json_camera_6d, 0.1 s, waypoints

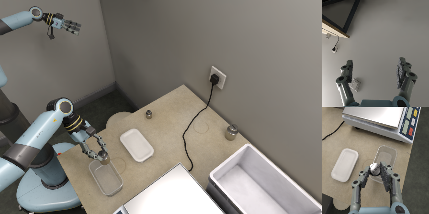R -225 177 887, 49 75 45, -53 66 -54, 28. L -472 -443 1362, 87 27 41, -21 -55 81, 104. Camera 1803, 1 -63 -78
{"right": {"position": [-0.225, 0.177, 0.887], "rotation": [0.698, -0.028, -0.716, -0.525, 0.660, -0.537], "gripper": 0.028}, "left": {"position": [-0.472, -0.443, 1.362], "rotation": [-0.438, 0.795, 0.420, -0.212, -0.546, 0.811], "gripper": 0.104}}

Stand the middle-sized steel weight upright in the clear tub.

{"right": {"position": [-0.235, 0.198, 0.896], "rotation": [0.697, -0.040, -0.716, -0.517, 0.664, -0.541], "gripper": 0.015}, "left": {"position": [-0.472, -0.444, 1.362], "rotation": [-0.438, 0.794, 0.421, -0.212, -0.546, 0.810], "gripper": 0.104}}
